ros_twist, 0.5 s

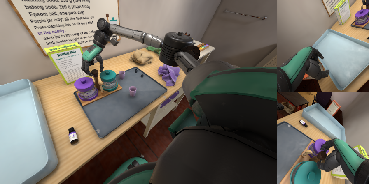R 584 -197 161, 0 0 -100, 3 100 0, 44, tips 15 17 124, 23 76 125, 6 76 126, -10 40 66, -21 39 60. L 407 385 298, -1 -1 -100, -97 26 1, 29, tips 15 -17 124, 15 -78 125, 6 -44 74, -10 -40 66, -22 -39 59. Base. Head -42 42. Camera 115 -56 495, 46 -50 -73, -66 -74 8

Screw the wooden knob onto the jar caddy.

right_twist: {linear: {x: 0.001, y: 0.001, z: 0.000}, angular: {x: 0.01, y: 0.00, z: 0.97}}
right_gripper: {position: 0.044}
right_thumb: {thumb_x: 0.000, thumb_y: 0.000, thumb_z: 0.000}
right_index: {index_x: 0.000, index_y: 0.000, index_z: 0.000}
right_middle: {middle_x: 0.000, middle_y: 0.000, middle_z: 0.000}
right_ring: {ring_x: 0.000, ring_y: 0.000, ring_z: 0.000}
right_little: {little_x: 0.000, little_y: 0.000, little_z: 0.000}
left_twist: {linear: {x: 0.000, y: 0.000, z: 0.000}, angular: {x: 0.00, y: 0.00, z: 0.00}}
left_gripper: {position: 0.029}
left_thumb: {thumb_x: 0.000, thumb_y: 0.000, thumb_z: 0.000}
left_index: {index_x: 0.000, index_y: 0.000, index_z: 0.000}
left_middle: {middle_x: 0.000, middle_y: 0.000, middle_z: 0.000}
left_ring: {ring_x: 0.000, ring_y: 0.000, ring_z: 0.000}
left_little: {little_x: 0.000, little_y: 0.000, little_z: 0.000}
cmd_vel: {linear: {x: 0.000, y: 0.000}, angular: {z: 0.000}}
head: {pan: 0.00, tilt: 0.00}
